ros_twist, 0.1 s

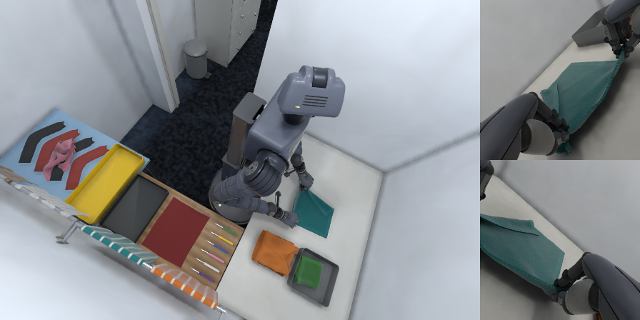R 365 -130 817, 36 9 -93, 90 22 37, 0, tips 15 42 124, 22 51 126, 6 50 125, -12 47 122, -27 49 109. L 339 80 821, 23 -8 -97, -92 30 -24, 0, tips 15 -43 124, 22 -53 126, 5 -43 123, -13 -47 122, -28 -49 109. Base. Camera 48 -497 2085, -10 38 -92, 85 51 12

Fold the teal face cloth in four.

right_twist: {linear: {x: 0.000, y: 0.000, z: 0.000}, angular: {x: 0.00, y: 0.00, z: 0.00}}
right_gripper: {position: 0.000}
right_thumb: {thumb_x: 0.000, thumb_y: 0.000, thumb_z: 0.000}
right_index: {index_x: 0.000, index_y: 0.000, index_z: 0.000}
right_middle: {middle_x: 0.000, middle_y: 0.000, middle_z: 0.000}
right_ring: {ring_x: 0.000, ring_y: 0.000, ring_z: 0.000}
right_little: {little_x: 0.000, little_y: 0.000, little_z: 0.000}
left_twist: {linear: {x: 0.004, y: 0.004, z: 0.058}, angular: {x: 0.00, y: 0.00, z: 0.15}}
left_gripper: {position: 0.000}
left_thumb: {thumb_x: -0.008, thumb_y: 0.000, thumb_z: 0.009}
left_index: {index_x: 0.000, index_y: 0.000, index_z: 0.000}
left_middle: {middle_x: 0.000, middle_y: 0.000, middle_z: 0.000}
left_ring: {ring_x: 0.000, ring_y: 0.000, ring_z: 0.000}
left_little: {little_x: 0.000, little_y: 0.000, little_z: 0.000}
cmd_vel: {linear: {x: 0.000, y: 0.000}, angular: {z: 0.00}}
